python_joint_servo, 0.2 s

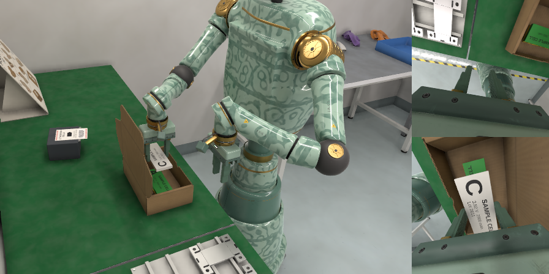R joints 45 -3 -51 74 78 -130 10, 453 8 121, 0 -1 -100, 100 -3 0, 56. L joints 37 51 -47 124 107 -129 103, 353 247 181, -1 0 -100, -1 -100 0, 36. Torso joints 428. Base. Camera 869 977 880, -45 -71 -54, -87 49 7
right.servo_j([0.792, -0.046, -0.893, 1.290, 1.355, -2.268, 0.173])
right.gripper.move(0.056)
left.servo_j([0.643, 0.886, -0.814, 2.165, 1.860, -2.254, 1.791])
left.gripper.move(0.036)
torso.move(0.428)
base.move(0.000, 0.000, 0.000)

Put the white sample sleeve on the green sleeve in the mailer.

right.servo_j([0.797, -0.113, -0.941, 1.109, 1.193, -2.031, 0.018])
right.gripper.move(0.046)
left.servo_j([0.644, 0.885, -0.815, 2.166, 1.860, -2.255, 1.792])
